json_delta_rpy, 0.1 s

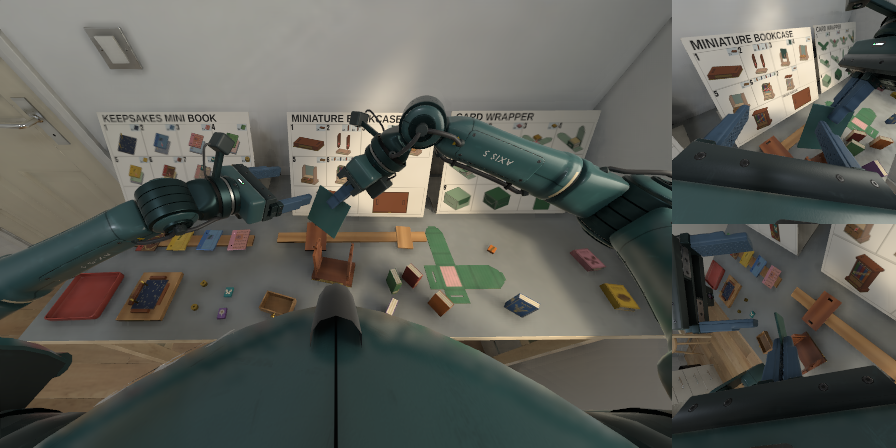R 436 2 222, 4 61 -79, 77 -52 -36, 2. L 463 96 241, 67 -64 -38, -72 -68 -11, 93. Base. Head 0 50. Camera 107 0 539, 65 0 -76, 0 -100 0

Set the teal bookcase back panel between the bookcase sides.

{"right": {"position": {"x": -3.0, "y": 0.1, "z": -0.9}, "rotation": {"roll": -2.4, "pitch": -1.6, "yaw": 2.5}, "grip": 0.00}, "left": {"position": {"x": 4.2, "y": 8.5, "z": -3.2}, "rotation": {"roll": 1.3, "pitch": 2.7, "yaw": 2.3}}}
